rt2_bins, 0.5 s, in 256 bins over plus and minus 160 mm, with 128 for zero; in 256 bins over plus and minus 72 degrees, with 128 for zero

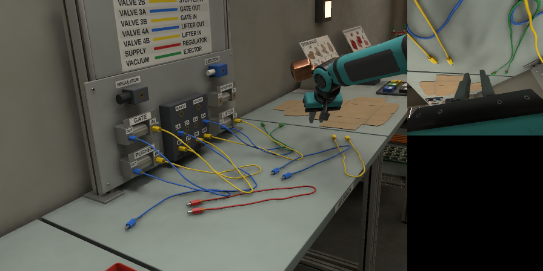R 825 -79 88, 60 -21 -77, 35 94 1, 23. Camera -236 702 472, 90 -31 -31, -35 -93 -7

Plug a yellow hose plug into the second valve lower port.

0 125 91 107 128 128 116 202
